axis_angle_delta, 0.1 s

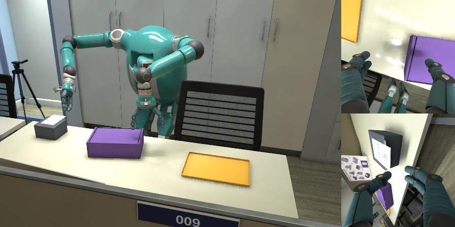R 560 -232 98, 63 41 -67, -58 -32 -75, 28, tips 0 -23 146, 12 22 147, -12 22 147. L 587 342 144, 7 13 -99, 54 -84 -7, 120, tips 0 69 145, 12 -68 147, -12 -68 146. Base. Camera 1623 1037 762, -80 -44 -41, -49 87 2

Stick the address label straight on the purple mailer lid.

right position: 1.4 0.3 -1.3; rotation: 0.66 -0.16 -0.73 7.5; gripper: 2.8; thumb: 0.0 -0.1 0.0; index: 0.0 0.0 0.0; middle: 0.0 0.0 0.0
left position: 0.5 1.4 0.1; rotation: 0.06 -0.16 -0.98 4.1; gripper: 12.1; thumb: 0.0 0.0 0.1; index: 0.0 0.0 0.0; middle: 0.0 0.0 0.0
base: 0.0 0.0 0.0
